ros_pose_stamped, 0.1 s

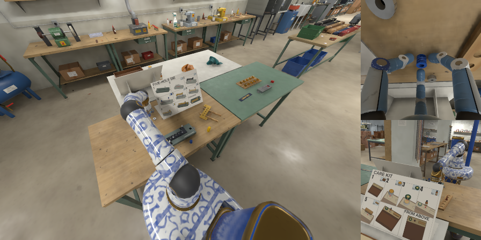R 688 -239 18, 29 -11 -95, 75 64 15, 32, tips 0 -23 146, 21 13 146, -21 12 147. Base. Camera -8 94 761, 44 -48 -76, -74 -68 0
pose: {position: {x: 0.6884, y: -0.2387, z: 0.0184}, orientation: {x: 0.423, y: 0.893, z: 0.010, w: 0.157}}
gripper: {position: 0.0320}
thumb: {thumb_x: 0.0000, thumb_y: -0.0234, thumb_z: 0.1460}
index: {index_x: 0.0209, index_y: 0.0125, index_z: 0.1461}
middle: {middle_x: -0.0211, middle_y: 0.0121, middle_z: 0.1468}
base: {forward: 0.0000, left: 0.0000, turn_left: 0.000}

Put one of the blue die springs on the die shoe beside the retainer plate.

pose: {position: {x: 0.6883, y: -0.2380, z: 0.0168}, orientation: {x: 0.423, y: 0.892, z: 0.011, w: 0.156}}
gripper: {position: 0.0300}
thumb: {thumb_x: 0.0000, thumb_y: -0.0223, thumb_z: 0.1470}
index: {index_x: 0.0199, index_y: 0.0116, index_z: 0.1471}
middle: {middle_x: -0.0181, middle_y: 0.0101, middle_z: 0.1468}
